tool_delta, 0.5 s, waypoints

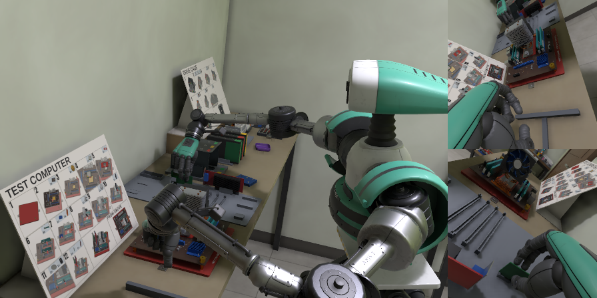R -69 690 1527, -3 99 -10, -33 -11 -94, 14, tips 15 32 125, 24 61 125, 6 61 125, -10 41 66, -21 39 60. L -68 599 865, 1 100 0, 15 0 -99, 8, tips 17 -31 106, 18 -64 108, 6 -44 74, -10 -40 66, -22 -39 60. Base. Camera 1565, 3 35 94, 100 -10 0

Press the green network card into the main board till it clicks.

R500500500500500500486t500511500i499491500m500491500r500500501l501500500 L500500500t499500500i500500500m500500500r500500500l500500500 B500500500
